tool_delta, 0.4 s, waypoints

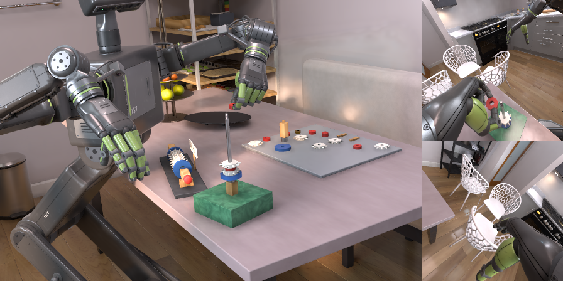R -199 337 950, 0 100 0, 76 1 -65, 96, tips 15 -12 123, 21 106 124, 4 106 125, -13 107 122, -28 104 102. L 32 326 1279, -43 90 -3, -8 -1 100, 12, tips 17 -28 107, 18 -64 108, 7 -45 64, -10 -41 58, -22 -41 53. Base. Camera 604, -2 30 95, 100 8 0

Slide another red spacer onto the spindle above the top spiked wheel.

R500500500 L517497515500500500488t500498499i500505498m500500500r500501501l500500500 B500500500
